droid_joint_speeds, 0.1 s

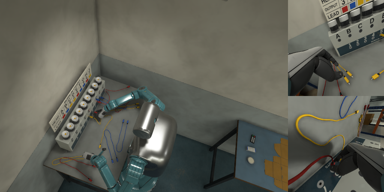R joints 43 45 -62 99 36 -38 -59, 549 -201 57, 77 -22 -60, 1 94 -34, 1, tips 15 35 124, 16 56 125, 7 45 63. L joints 6 29 -15 135 18 -82 47, 416 186 136, 9 -31 -95, -99 -15 -5, 12, tips 15 -28 124, 15 -66 125, 6 -44 74. Torso joints 349. Base. Camera 76 561 1726, 6 -55 -83, -94 -31 14

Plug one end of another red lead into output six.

[0.00, 0.00, 0.00, -0.02, 0.01, 0.02, -0.01, 1.00, 0.009, 0.022, -0.011, 0.002, -0.020, -0.011, 0.000, 0.000, 0.000, 0.00, 0.00, 0.00, 0.00, 0.00, 0.00, 0.00, 0.88, 0.000, 0.000, 0.000, 0.000, 0.000, 0.000, 0.000, 0.000, 0.000, 0.000, 0.000, 0.000, 0.00]
